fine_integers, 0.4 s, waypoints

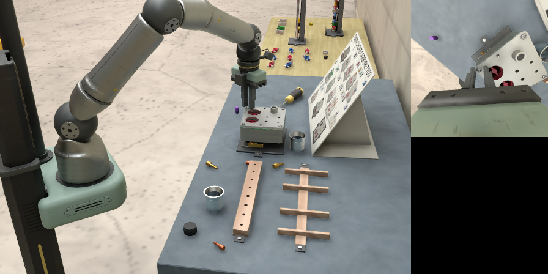R 591 9 100, 0 0 -100, 28 -96 0, 18. Base. Camera -150 -1234 746, 37 80 -47, 90 -44 -4
59108,885,10006,31081,4455,17,1793,0,0,0

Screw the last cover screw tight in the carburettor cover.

59113,931,10001,31097,4323,17,0,-5,-12,2
